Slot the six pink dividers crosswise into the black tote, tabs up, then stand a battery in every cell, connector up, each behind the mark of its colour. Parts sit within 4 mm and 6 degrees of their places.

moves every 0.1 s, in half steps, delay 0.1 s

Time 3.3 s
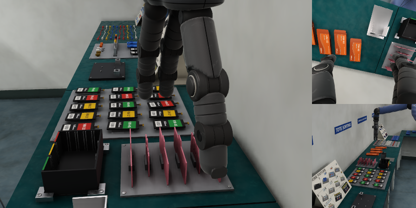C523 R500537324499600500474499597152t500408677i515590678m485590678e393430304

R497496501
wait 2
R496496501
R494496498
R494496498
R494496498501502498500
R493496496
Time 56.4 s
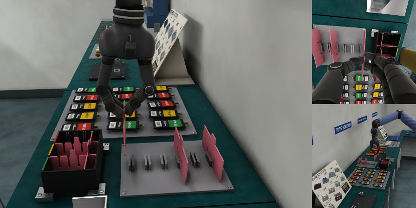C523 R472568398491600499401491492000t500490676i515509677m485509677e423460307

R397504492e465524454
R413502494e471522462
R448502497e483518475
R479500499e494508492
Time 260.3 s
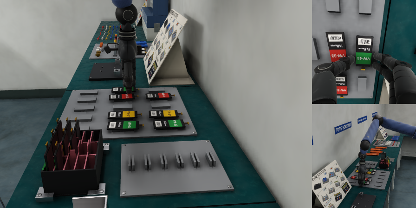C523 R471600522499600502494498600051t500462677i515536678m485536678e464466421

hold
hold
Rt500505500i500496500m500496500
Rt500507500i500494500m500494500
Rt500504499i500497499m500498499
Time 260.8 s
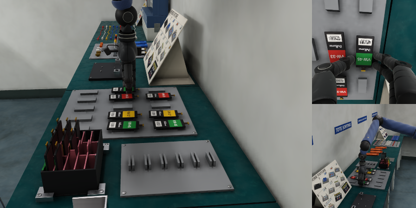C523 R471601522500600502494498600047t500465677i515534678m485534678e464467421

Rt500507498i500495499m500495499
Rt500510497i500493498m500493498
hold
R498490499i500492499m500492499e497492503
R502460494
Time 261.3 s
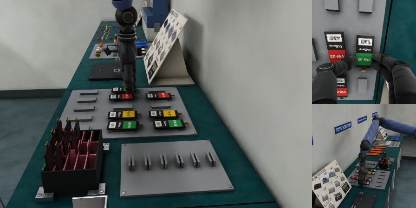C523 R471601522500600502494498600042t500468676i515532678m485532677e464467421

R508430482m500493499
R524438447
R540468414e499478422
R551492399
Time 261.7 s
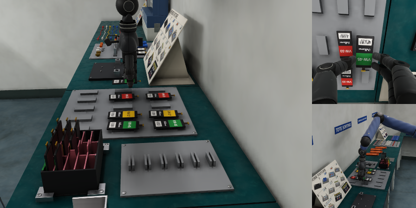C523 R473591516500600502493498600041t500468676i515531678m485532678e463460414

R551498399498498499500
R551500399e499500415
R549498398e495496416
R548496396e493500415
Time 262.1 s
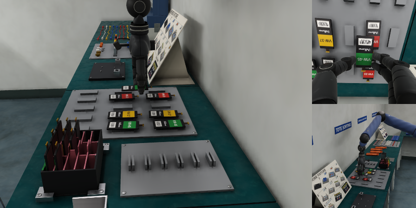C523 R484590494500600502493498600041t500468676i515531678m485532678e463459395

R550498397e492504417
R552500397e490506423
R551500399e488506424
R549498398498498499500e491524421
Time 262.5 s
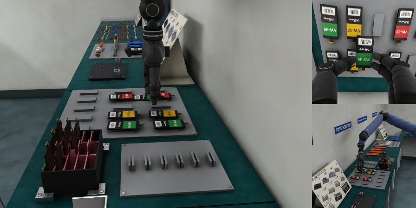C523 R497591469500600502493498600041t500468676i515531678m485532678e459459373

R549496398e493538415
R550498397e488532422
R550500397e483514433
R549498398e482510441
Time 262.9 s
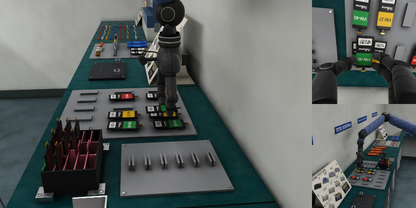C523 R507591447500600502492498600041t500468676i515531678m485532678e456464355

R551496399e485526438
R549500398e487540439
R550500397
R550498397498498499500
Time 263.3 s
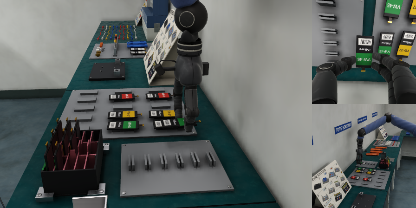C523 R518591425499600502492498600041t500468676i515531678m485532678e452469342

R548500402
R538524420e495520477
R528544444e503526491
R513536473
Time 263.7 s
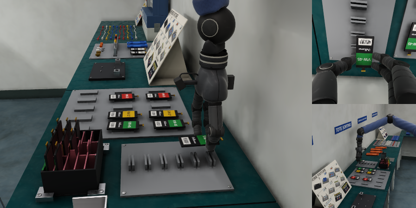C523 R527593407499600503491497600041t500468676i515531678m485532678e450471336

R503516492t500506499i500494499m500495499
R497500501t500502500i500498500m500498500
Rt500499500i500501500m500501500
Rt500498500i500502500m500502500
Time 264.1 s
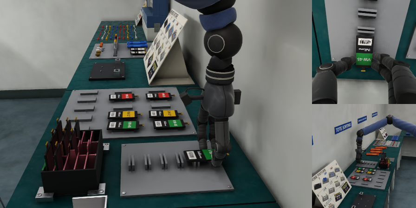C523 R529599403499600502491498600042t500467676i515532678m485532678e450474336

Rt500497500i500504500m500504500
hold
Ri500503500m500502500
hold
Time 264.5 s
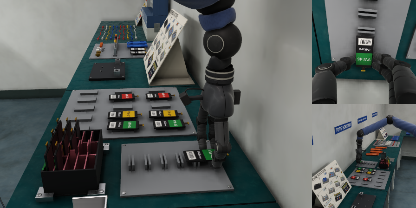C523 R529599403500600502491498600048t500464677i515535679m485535678e450474336

R499496502500502500500t500499500
R510498501500512500500
R521500501500524500500
R527502501500532500500
